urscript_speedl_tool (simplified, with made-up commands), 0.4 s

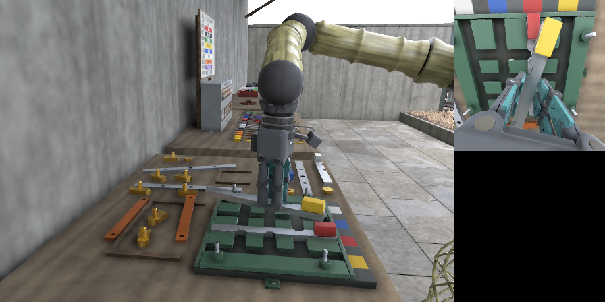R 96 271 645, -2 100 2, -42 1 -91, 26. Base. Camera 373, 0 26 97, 100 -1 0

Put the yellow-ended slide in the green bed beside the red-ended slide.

speedl(in_tool([0.101, 0.164, 0.059, 0.00, 0.01, -0.69]), a=5)
rq_move(255)
set_base([0.000, 0.000, 0.000])
